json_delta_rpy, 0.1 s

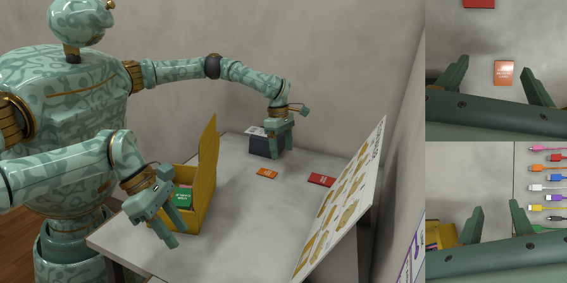R 536 -202 896, 56 4 -83, 10 -100 2, 40. L 653 306 869, 21 -9 -97, -34 -94 1, 80. Base. Camera 786 -617 1335, -35 83 -43, 92 39 1

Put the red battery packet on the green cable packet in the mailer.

{"left": {"position": {"x": 27.4, "y": 2.6, "z": -7.1}, "rotation": {"roll": -0.9, "pitch": -3.3, "yaw": 3.4}}}
